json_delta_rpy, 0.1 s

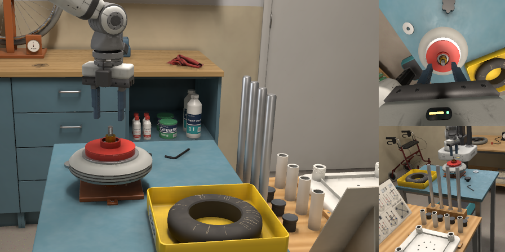R 544 240 189, 0 1 -100, 94 -34 0, 48. Base. Camera 511 -932 534, 18 94 -30, 98 -18 4

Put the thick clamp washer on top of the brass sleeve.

{"arm": {"position": {"x": -11.2, "y": 18.9, "z": -0.7}, "grip": 0.57}}
